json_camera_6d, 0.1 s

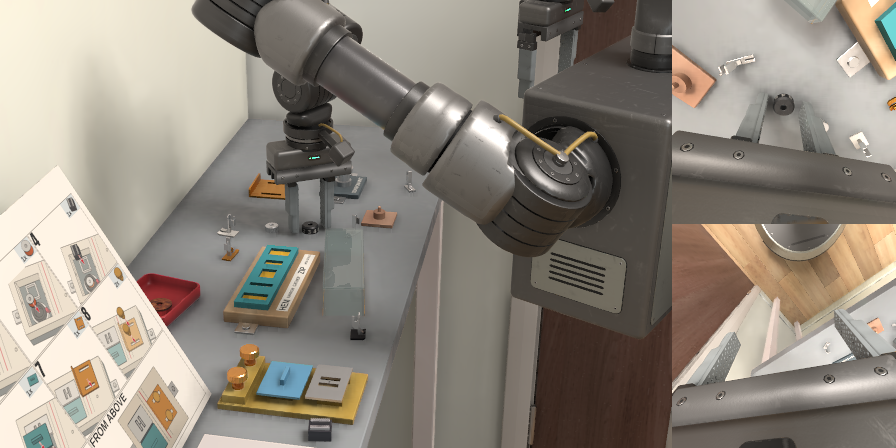R 305 -209 1624, 0 90 43, -61 34 -72, 110. L -37 -3 1607, 1 90 43, -94 15 -31, 37. Base. Camera 1562, -1 -90 -43
{"right": {"position": [0.305, -0.209, 1.624], "rotation": [0.793, 0.258, -0.552, -0.610, 0.342, -0.715], "gripper": 0.110}, "left": {"position": [-0.037, -0.003, 1.607], "rotation": [0.346, 0.400, -0.848, -0.938, 0.153, -0.311], "gripper": 0.037}, "base": [0.000, 0.000, 0.000]}

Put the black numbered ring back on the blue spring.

{"right": {"position": [0.305, -0.209, 1.624], "rotation": [0.793, 0.258, -0.552, -0.610, 0.342, -0.715], "gripper": 0.110}, "left": {"position": [-0.038, -0.003, 1.607], "rotation": [0.347, 0.401, -0.848, -0.938, 0.154, -0.311], "gripper": 0.000}, "base": [0.000, 0.000, 0.000]}
